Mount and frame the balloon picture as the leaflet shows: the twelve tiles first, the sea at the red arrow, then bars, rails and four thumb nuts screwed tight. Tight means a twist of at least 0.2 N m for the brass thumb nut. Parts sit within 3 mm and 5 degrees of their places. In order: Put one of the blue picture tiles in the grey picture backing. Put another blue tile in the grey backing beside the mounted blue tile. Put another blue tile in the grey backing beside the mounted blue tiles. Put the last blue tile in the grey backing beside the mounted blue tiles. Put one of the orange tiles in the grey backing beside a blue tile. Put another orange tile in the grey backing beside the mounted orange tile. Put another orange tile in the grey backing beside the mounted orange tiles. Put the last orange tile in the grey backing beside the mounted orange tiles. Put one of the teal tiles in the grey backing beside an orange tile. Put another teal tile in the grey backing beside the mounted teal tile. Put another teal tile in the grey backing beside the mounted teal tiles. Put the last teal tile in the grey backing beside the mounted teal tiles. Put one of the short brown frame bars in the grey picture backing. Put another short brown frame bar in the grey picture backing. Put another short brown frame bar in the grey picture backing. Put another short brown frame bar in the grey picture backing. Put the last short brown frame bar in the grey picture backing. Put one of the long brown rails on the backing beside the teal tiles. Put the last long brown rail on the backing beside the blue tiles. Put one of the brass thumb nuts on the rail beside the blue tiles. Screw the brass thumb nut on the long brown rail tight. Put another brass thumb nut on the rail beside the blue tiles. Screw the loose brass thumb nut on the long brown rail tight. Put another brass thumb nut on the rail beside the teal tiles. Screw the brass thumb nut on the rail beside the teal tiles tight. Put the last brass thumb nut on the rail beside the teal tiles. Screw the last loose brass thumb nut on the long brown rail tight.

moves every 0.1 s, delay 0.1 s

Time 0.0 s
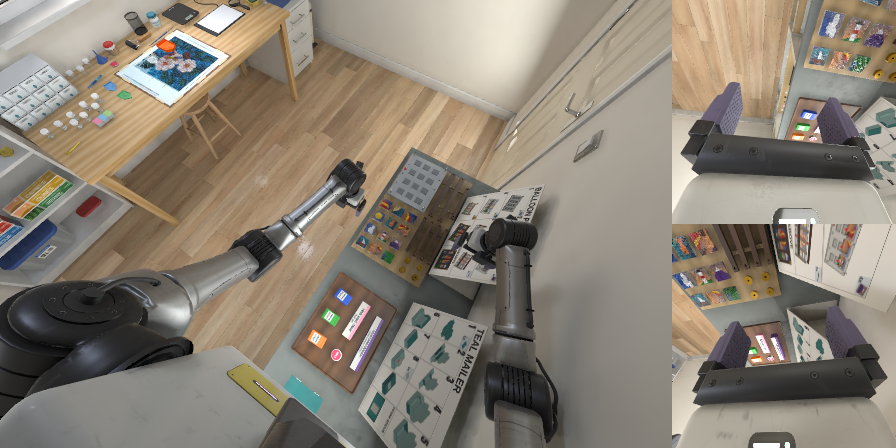C569 R603683294500600500583500444094e584637214 L510695342500600500583500444094e451649285

hold
R499500501
R494500503501500501500
R486499507504499502500
R477499512507499503500e485510500
R469498516509499504500e478514501
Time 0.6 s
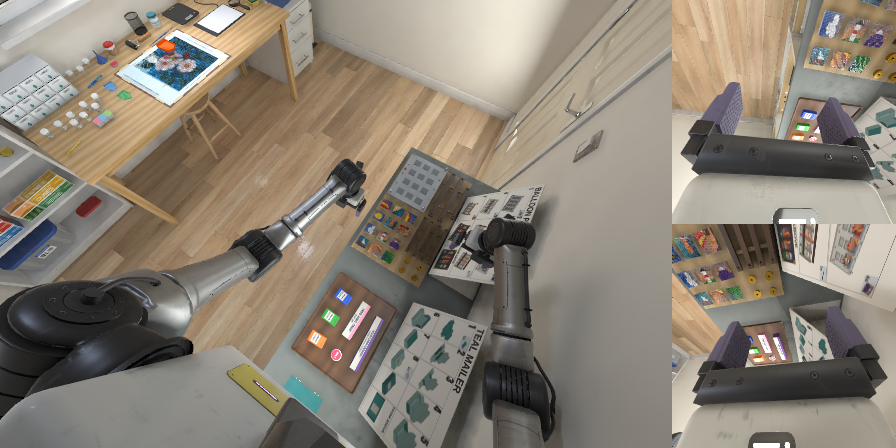C569 R599682296498600503583503445094e581638215 L510695342500600500583500444094e451649285

R461496519511500506500e472517501
R456493519514501507500e466520499
R453492515515502508500e460522495
R454494507514503508500e456523490
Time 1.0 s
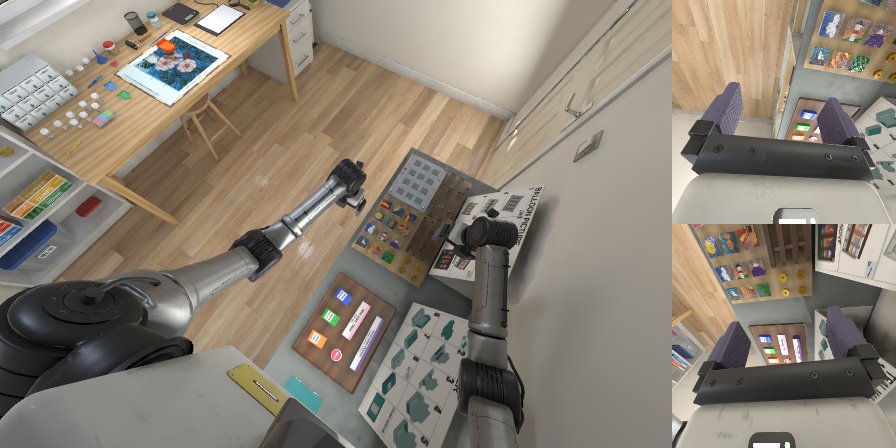C569 R583680303490597521582520447094e568646214 L510695342500600500583500444094e451649285

R460500494510503507500e457523484
R466509480506502505500e459522476
R471517466502501503500e462520468
R474522455498500502500e464518461
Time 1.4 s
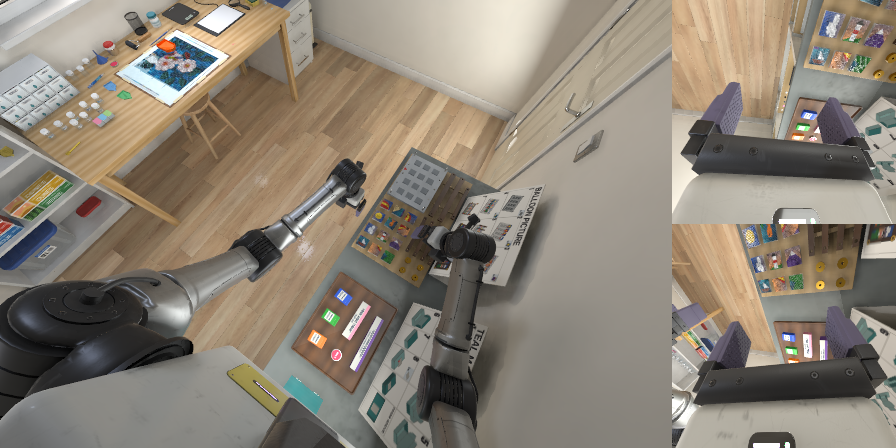C569 R567681299482593533578534447094e550655205 L510695342500600500583500444094e451649285

R476523448496499502500e465516458
R476523443495499501500e464513455
R476520440495499501500e462509453
R476517437494500501500e461505452
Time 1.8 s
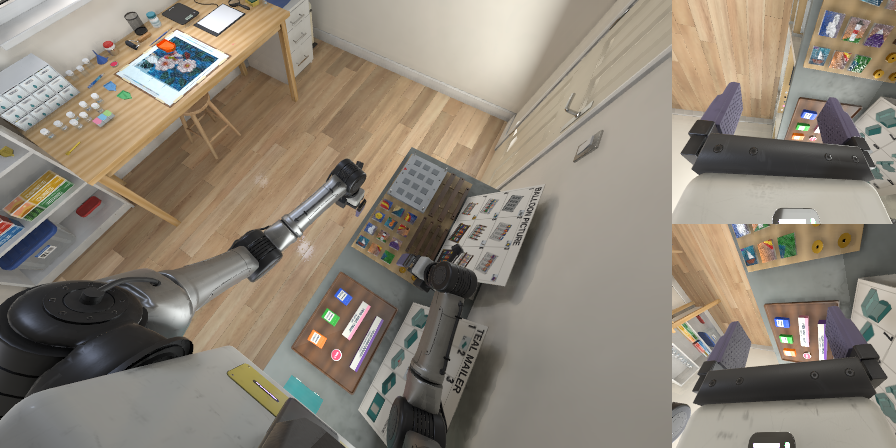C569 R557690277480594528578533446094e535661186 L510695342500600500583500444094e451649285

R478513436493500501500e461501452
R479509434493500500500e461497452
R480506433493500500500e461493452
R480502434492501500500e463489454
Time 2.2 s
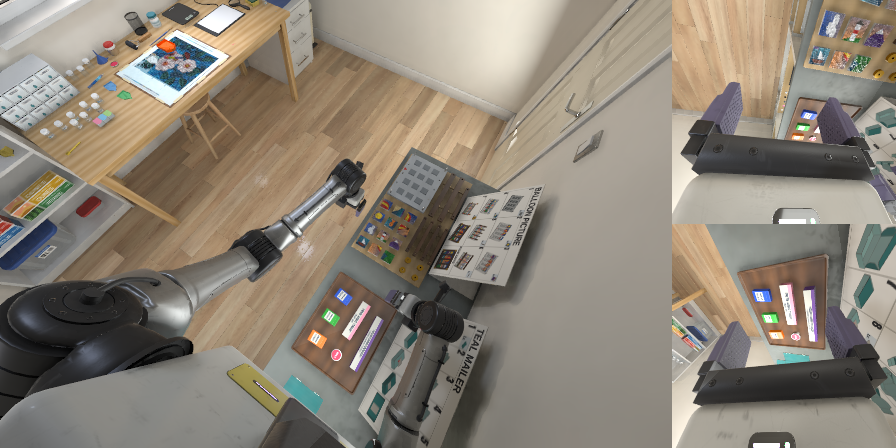C569 R548695251480596520577528443094e519660166 L510695342500600500583500444094e451649285

R482499435491501499500e465485456
R484495437491501499500e467482458
R485493438491500499500e469479460
R486490442491500499500e472478464
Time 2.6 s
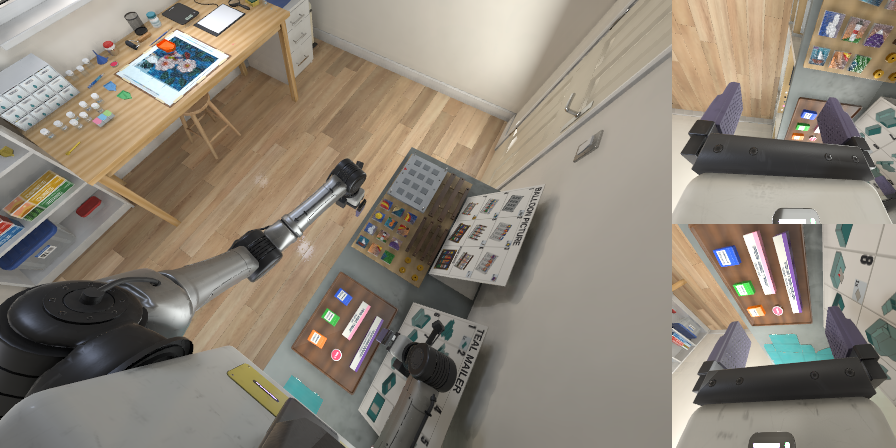C569 R541694224481598509577521439094e505652148 L510695342500600500583500444094e451649285

R486489446491499499500e475478467
R487488452491499500500e479478471
R489487456492498500500e482479474
R491487462493498500500e485480478
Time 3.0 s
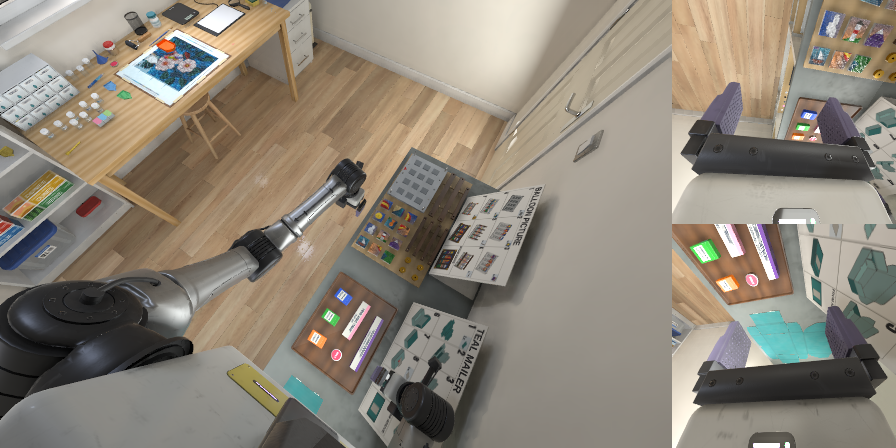C569 R535689202482598497578512438094e496643135 L510695342500600500583500444094e451649285

R492488468494499500500e487483481
R494489475495499500500e490485485
R496492481496499499500e493488489
R497494487497499499500e495492493
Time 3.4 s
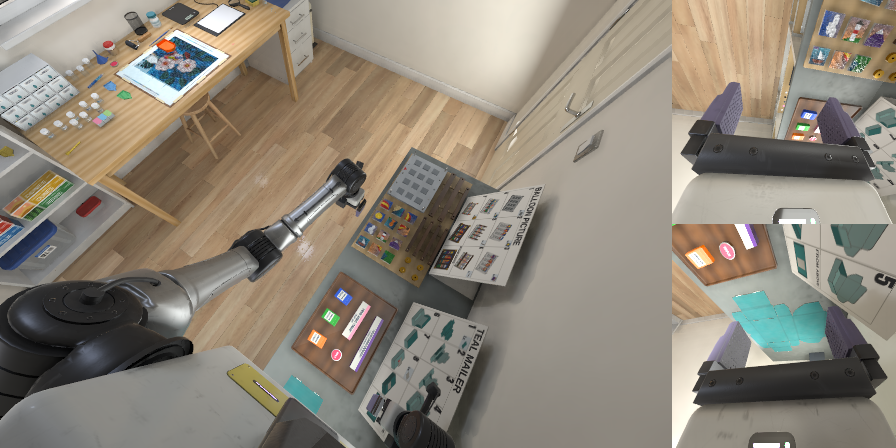C569 R532684190482598489579508439094e491637129 L510695342500600500583500444094e451649285

R498497492498500500500
hold
hold
L499500499
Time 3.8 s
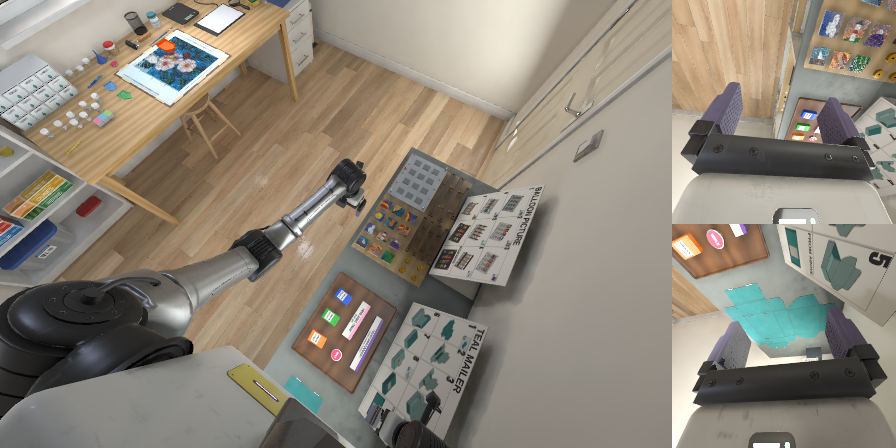C569 R532683187483598487579506439094e490635128 L510695342500600500583500444094e451649285

L494500491
L487500480
L478501467
L472501459
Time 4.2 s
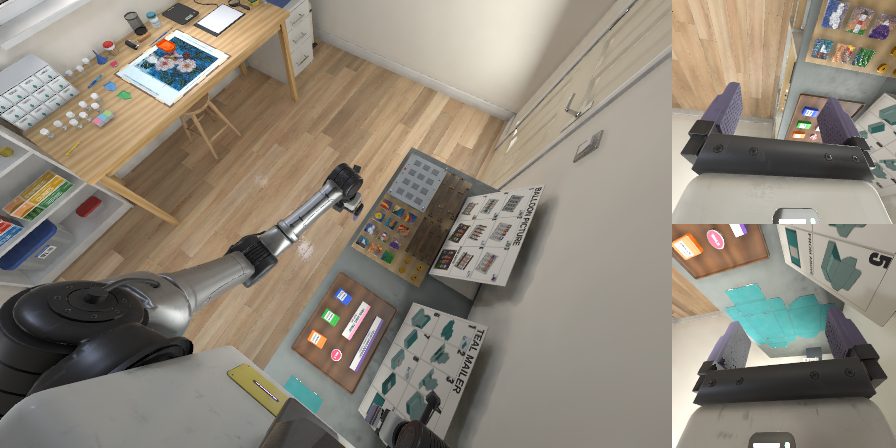C569 R532683187483598487579506439094e490636128 L505695335500600500583500444094e445653279

L472501458
L475500463
L481500472
L487500481
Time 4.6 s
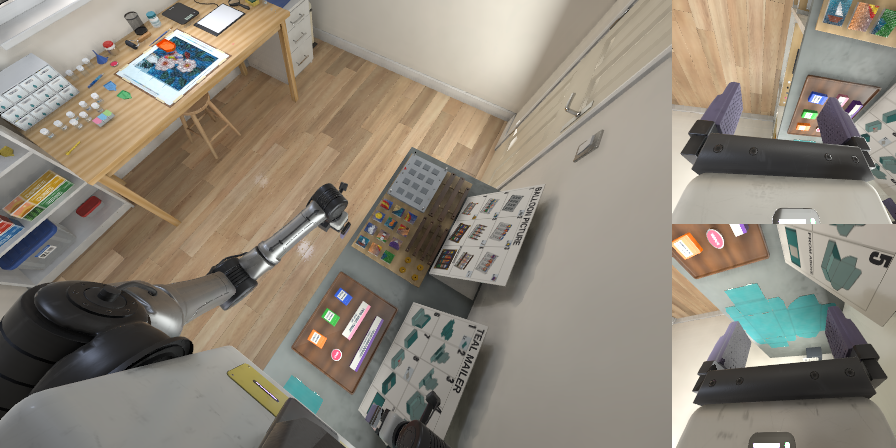C569 R532683187483598487579506439094e491636128 L495695319500600500583500444094e432658267

L494500490
hold
hold
hold
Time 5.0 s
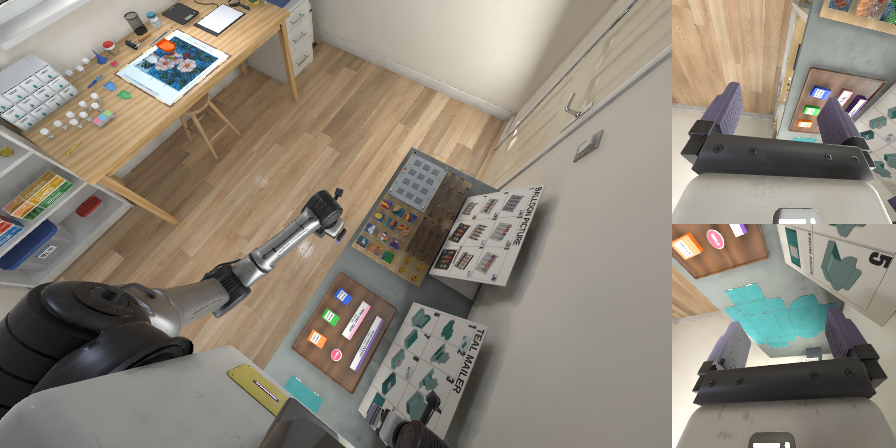C569 R532683187483598487579506439094e491636128 L493695317500600500583500444094e430658265

hold
B504500495
B511500486
L501500501 B521500476
B530501466
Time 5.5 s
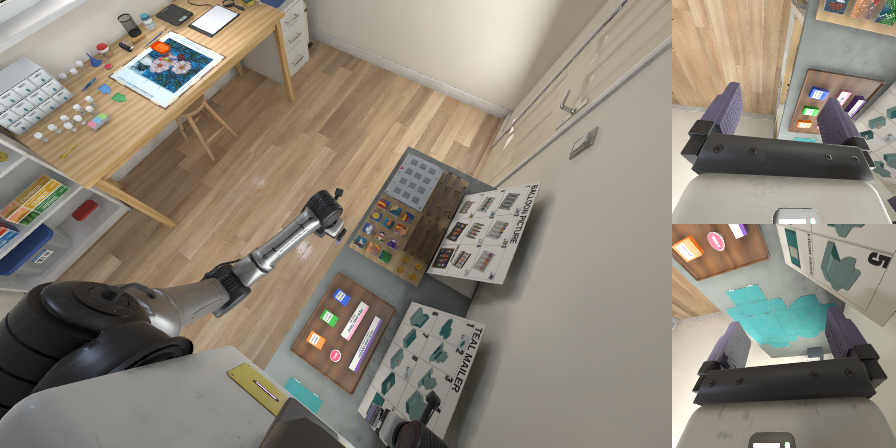C569 R533683188482598487578506438094e490635130 L496695318500600500582500443094e433658268

B538502456
B546503447
B553505440
B559509433
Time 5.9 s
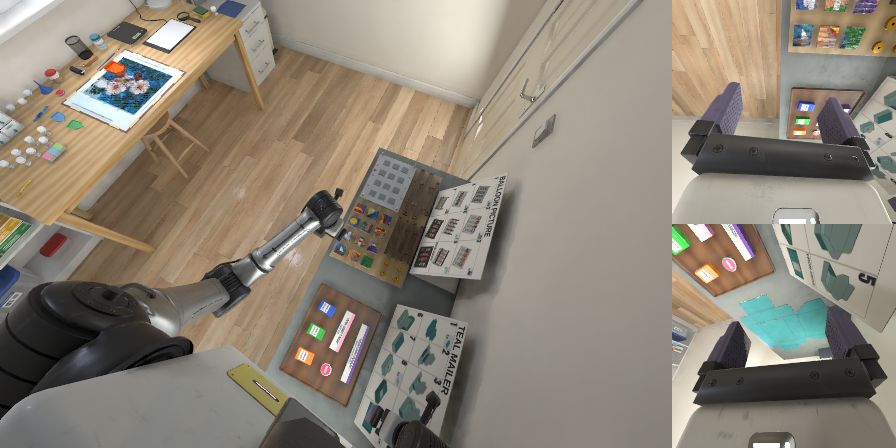C569 R530679189482598488576506436094e486632132 L497691321500600500581500441094e433655272

B564512428
B567516424
B569520421
B569525420
